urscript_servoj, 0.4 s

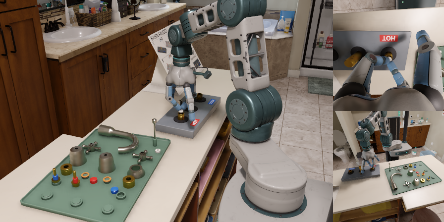R joints 61 -24 9 112 0 58 -78, 411 -351 88, 0 0 -100, 76 65 0, 0, tips 0 -9 155, 98 0 155, 0 9 155, -97 0 156. Torso joints 585. Base. Camera 83 696 589, 31 -85 -43, -94 -34 -1
servoj([1.0590, -0.4105, 0.1640, 1.9613, 0.0047, 1.0203, -1.3665])
rq_move(255)
set_thumb([0.000, -0.009, 0.155])
set_index([0.098, 0.000, 0.155])
set_middle([0.000, 0.009, 0.155])
set_ring([-0.097, 0.000, 0.156])
set_torso([0.585])
set_base([0.000, 0.000, 0.0000])

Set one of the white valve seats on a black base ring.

servoj([1.0602, -0.4120, 0.1777, 1.9834, 0.0043, 0.9838, -1.3656])
set_thumb([0.000, -0.003, 0.152])
set_index([0.099, 0.000, 0.155])
set_middle([0.000, -0.001, 0.150])
set_base([0.000, 0.000, -0.0001])
